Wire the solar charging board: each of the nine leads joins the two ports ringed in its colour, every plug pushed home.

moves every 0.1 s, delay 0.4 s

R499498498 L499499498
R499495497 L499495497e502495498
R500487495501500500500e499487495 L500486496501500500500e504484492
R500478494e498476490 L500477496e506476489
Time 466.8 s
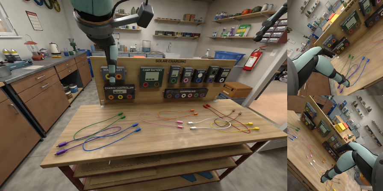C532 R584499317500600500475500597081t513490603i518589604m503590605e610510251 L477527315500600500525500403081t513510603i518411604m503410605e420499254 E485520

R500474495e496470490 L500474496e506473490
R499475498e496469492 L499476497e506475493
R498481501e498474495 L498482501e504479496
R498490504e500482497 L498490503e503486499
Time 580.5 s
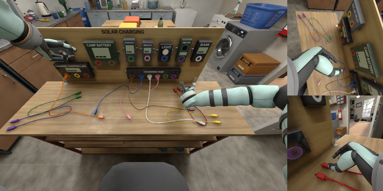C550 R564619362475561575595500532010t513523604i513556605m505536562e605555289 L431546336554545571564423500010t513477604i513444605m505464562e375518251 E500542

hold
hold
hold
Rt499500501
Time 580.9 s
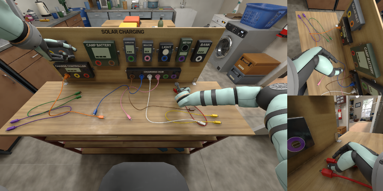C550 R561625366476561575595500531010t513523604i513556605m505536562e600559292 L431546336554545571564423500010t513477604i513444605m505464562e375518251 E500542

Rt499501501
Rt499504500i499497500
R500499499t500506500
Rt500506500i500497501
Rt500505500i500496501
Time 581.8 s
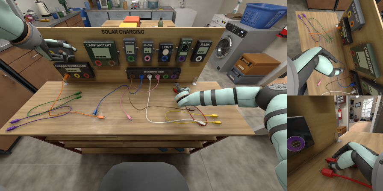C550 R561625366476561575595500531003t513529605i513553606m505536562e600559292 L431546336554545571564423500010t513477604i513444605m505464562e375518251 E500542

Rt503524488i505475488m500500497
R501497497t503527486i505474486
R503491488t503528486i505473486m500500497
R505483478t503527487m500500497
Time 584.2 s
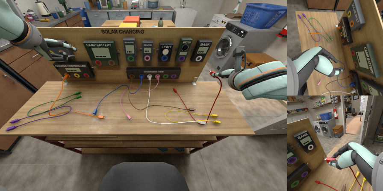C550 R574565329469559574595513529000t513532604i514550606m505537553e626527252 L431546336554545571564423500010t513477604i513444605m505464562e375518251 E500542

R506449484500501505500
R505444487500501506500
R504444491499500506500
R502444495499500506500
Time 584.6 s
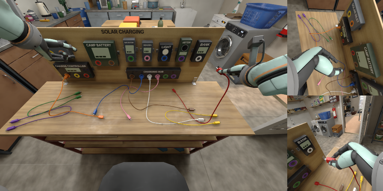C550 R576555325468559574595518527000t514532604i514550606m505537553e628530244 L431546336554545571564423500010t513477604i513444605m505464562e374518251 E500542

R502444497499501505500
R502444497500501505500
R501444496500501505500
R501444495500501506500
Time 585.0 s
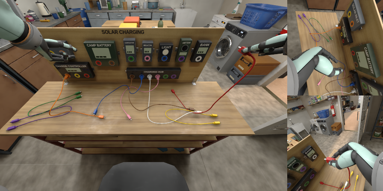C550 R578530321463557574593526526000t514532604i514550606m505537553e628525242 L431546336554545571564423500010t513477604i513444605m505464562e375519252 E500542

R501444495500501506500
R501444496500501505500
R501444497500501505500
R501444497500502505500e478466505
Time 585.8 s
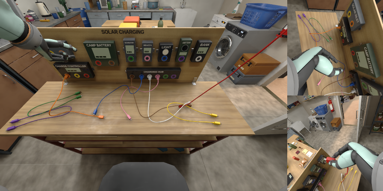C550 R579485319456553573588541524000t514532604i514550606m505537553e617512257 L431546336554545571564423500010t513477604i513444605m505464562e375518251 E500542

R497494533
R499499516501501500500
hold
hold
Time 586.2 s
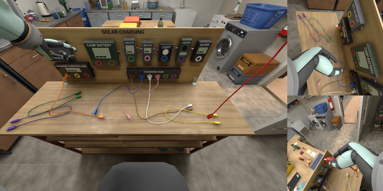C550 R578468332454551573586545523000t514532604i514550606m505537553e602500267 L431546336554545571564423500010t513477604i513444605m505464562e375518251 E500542

Rt499526487
hold
hold
R500500501t496525488
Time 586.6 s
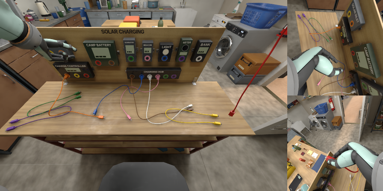C550 R578468335454550573586545523000t520533604i513550606m505538553e599500269 L431546336554545571564423500010t513477604i513444605m505464562e375518251 E500542

R500500500
hold
hold
hold
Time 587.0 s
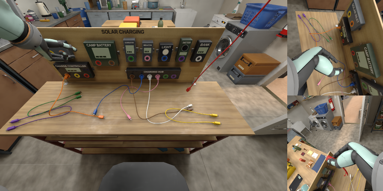C550 R578468336454550573586545522000t520533604i513550606m505538553e599500270 L431546336554545571564423500010t513477604i513444605m505464562e375518251 E500542

Rt495525487i505473486
hold
hold
hold
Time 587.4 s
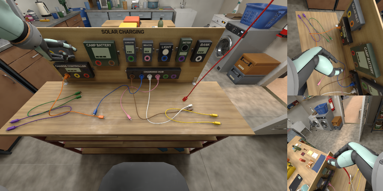C550 R578468336455550573586545522000t519533604i513550606m505538553e600500270 L431546336554545571564423500010t513477604i513444605m505464562e375518251 E500542

hold
hold
hold
Rt508525488
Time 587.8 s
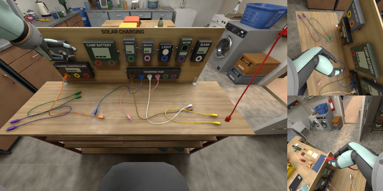C550 R577469336455550573586545522000t513532604i514550606m505538553e600500270 L431546336554545571564423500010t513477604i513444605m505464562e375518251 E500542

hold
Rt513524488
hold
hold
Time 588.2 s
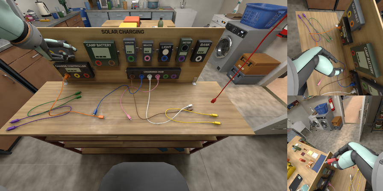C550 R578468336455550573586545522000t505534603i515549606m505538553e600500270 L431546336554545571564423500010t513477604i513444605m505464562e375518251 E500542

Rt513525488i504474486
hold
hold
Rt513526488i505474487
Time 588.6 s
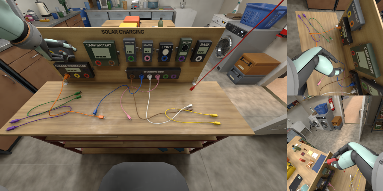C550 R577468336455550573586545522000t506533603i515549606m505538553e600500270 L431546336554545571564423500010t513477604i513444605m505464562e375518251 E500542

hold
hold
Rt503527487
Rt498525488
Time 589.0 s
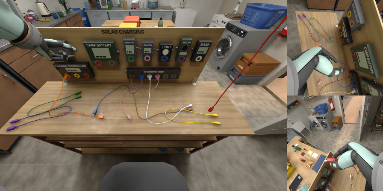C550 R578468336455550573586545522000t512531604i513549605m505538553e600500270 L431546336554545571564423500010t513477604i513444605m505464562e375518251 E500542

hold
Rt495523488i506473486
hold
Rt494523488
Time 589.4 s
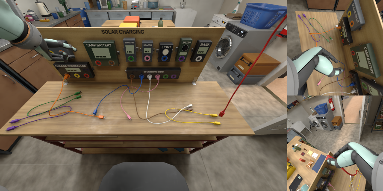C550 R578468336455550573586545522000t522534604i513550606m505538552e600500270 L431546336554545571564423500010t513477604i513444605m505464562e375518251 E500542

hold
Rt493524489
hold
hold
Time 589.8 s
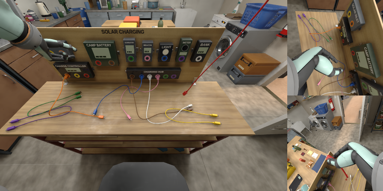C550 R578468336455550573586545522000t521533604i513550606m505538552e600500270 L431546336554545571564423500010t513477604i513444605m505464562e375518251 E500542

hold
hold
hold
hold
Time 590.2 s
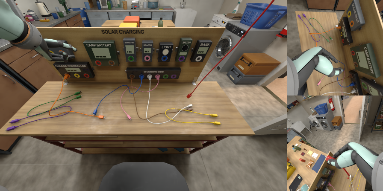C550 R577468336455550573586545522000t517532605i513550606m505538552e600500270 L431546336554545571564423500010t513477604i513444605m505464562e375518251 E500542

Rt503527487
hold
hold
Rt507526487 B500503500
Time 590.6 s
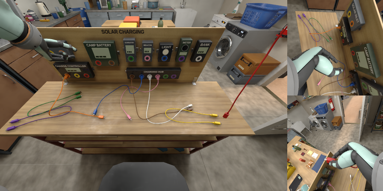C550 R578468336455550573586545522000t511531605i513549606m505538552e600500270 L431546336554545571564423500010t513477604i513444605m505464562e375518251 E500542

B500511500
B500521500
R493497498t509526487 B500532500
B500543500
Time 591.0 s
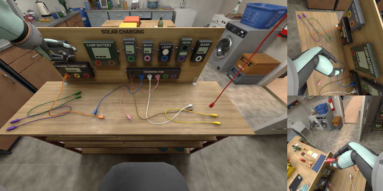C550 R578469336455550573586545522000t508532604i513549606m505538552e600500270 L431546336554545571564423500010t513477604i513444605m505464562e375518251 E500542

B500551501
B500557501
B501562500
B501565500
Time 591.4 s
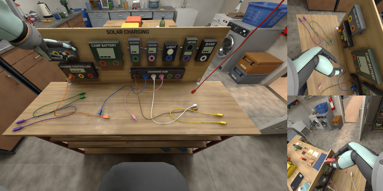C550 R577469336454550573586546523000t509532604i513549606m505538552e597500270 L430545336554545571565424500010t513477604i513444605m505464562e372519250 E500542

B500566500
B500564501
B500561501
Rt508526487 B500555500
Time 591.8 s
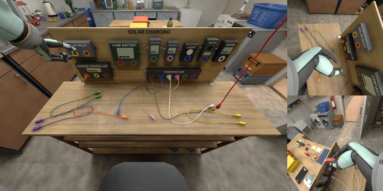C550 R578469336454550573586545522000t511532604i513550606m505538552e599500270 L431546336554545571564423500010t513477604i513444605m505464562e374518251 E500542

B500547500
B500538500
B500528500
B500518500
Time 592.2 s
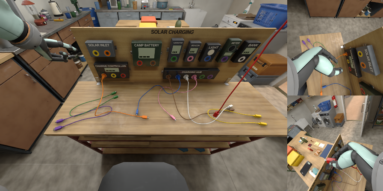C550 R577468336455551573586545522000t511532604i513550606m505538552e604500270 L431546336554545571564423500010t513477604i513444605m505464562e379518251 E500542

Rt501526488
hold
Rt499526488
hold
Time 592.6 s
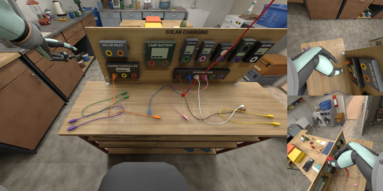C550 R578468336455551573586545522000t518532604i513550606m505538552e602501270 L432546336554545571564423500010t513477604i513444605m505464562e377518251 E500542

hold
hold
Rt498526487
hold
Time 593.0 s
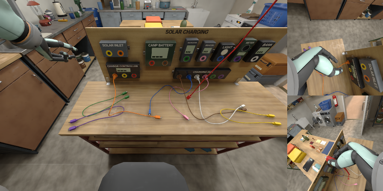C550 R578469336454550573586545522000t517532605i513550606m505538552e599500270 L431546336554545571565424500010t513477604i513444605m505464562e374518251 E500542

hold
hold
hold
R494521500499500504500 Lt500502500i500499500
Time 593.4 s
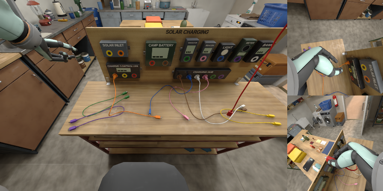C550 R577468336455550573586545522000t517532605i513550606m505538552e600500270 L431546336554545571564423500010t513477604i513444605m505464562e375518251 E500542

R488544502498501508500
R485552503498501509500
R482550504498501510500t498525488
R476547504497501511500
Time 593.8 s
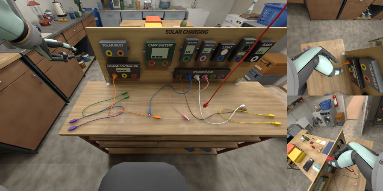C550 R576472336453550573585547522000t516532605i513550606m505538552e602503270 L431546336554545571564423500011t513477604i513444605m505464562e375519251 E500542

R470544504497501512500
R466542505497501512500
R464541505497500511500
R464540506497500511500
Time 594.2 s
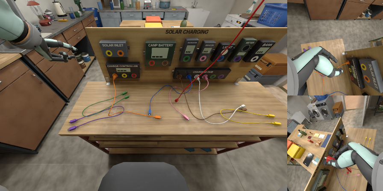C550 R568494339448544573578560519000t515532605i513550606m505538552e610514270 L431546336554545571564423500013t513479604i513443605m505464562e374518251 E500542

R464540506497501511500
R465540505497501511500t506526488
R465540505497500512500
R465540506497500512500
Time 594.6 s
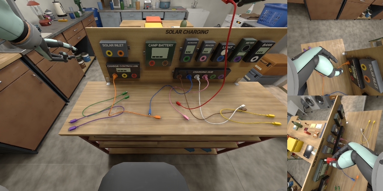C550 R554511341443539573568571516000t510532604i513550606m505538552e612519273 L431546336554545571564423500013t513479604i513443605m505464562e375518251 E500542

R465539506497501511500
R465539505497501511500t509526488
R464540505498501511500
R465540505498501511500
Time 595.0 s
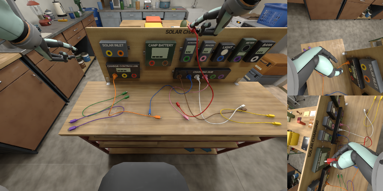C550 R536531345437530572553584511000t508532604i513549606m505538552e608530282 L431546336554545571564423500013t513479604i513443605m505464562e375518251 E500542

R465540505498501511500 L503501500500500499500
R465540506498501511500 L514516506500500495500
R465540506497501511500 L527531513500500490500
R465540506497501511500t509526487 L532538516500500488500
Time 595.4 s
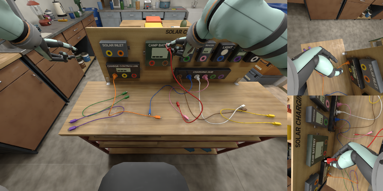C550 R522547347435524572541591507000t509532604i513549606m505538552e604538288 L431546336554545571564423500013t513479604i513443605m505464562e375518251 E500542

R465540506498501512500 L533540516500500488500
R466540506498501511500 L534540516500500487500
R466540506498502511500 L534539515500500487500
R467541507498502511500e473543499 L533539515501500487500e513520531
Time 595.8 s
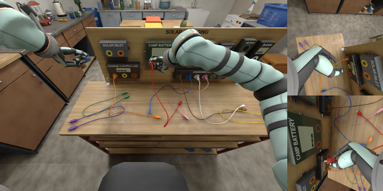C550 R506565350433516572525597502000t509532604i513549606m505538552e595553295 L439555340558540571556417500013t513479604i513443605m505464562e376520256 E500542

R471541510498501510500 L533539516501500487500
R482542516499500507500 L533539516500500488500
R493540522 L532537515500501488500
R499530521t501526488 L527530511500500490500
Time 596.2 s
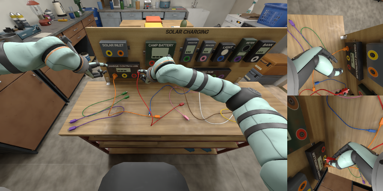C550 R490583353433507574508600498000t514532604i513550606m505538552e585569298 L453573348564528571540408500013t513479604i513443605m505464562e380526268 E500542

R502518517 L519521507500500492500
R502508511 L511512503
R501503505 L506506501
hold
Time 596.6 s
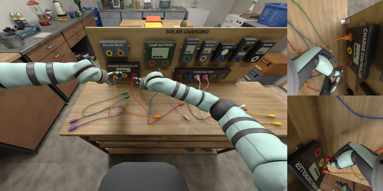C550 R483602361432503574499600496000t516532604i513550606m505538552e575584295 L468590355569515571521402501013t513479604i513443605m505464562e388541282 E500542

R502499500
hold
hold
Rt500526487
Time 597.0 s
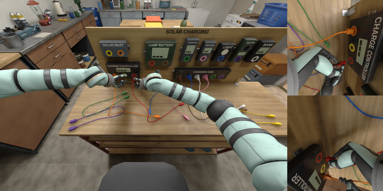C550 R483605365432503574500600496000t516532605i513549606m505538552e573584296 L471594357570513571518402500013t513479604i513443605m505464562e390545285 E500542

hold
hold
hold
R501498498
R501497497 L501498498
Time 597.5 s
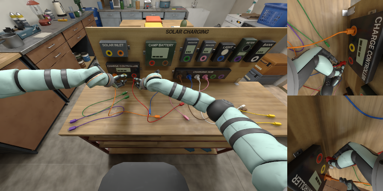C550 R483605365432503574500600496000t516532605i513550606m505538552e573584296 L471594357570513571518402500013t513479604i513443605m505464562e390545285 E500542

Rt499526488
hold
R501498499
hold
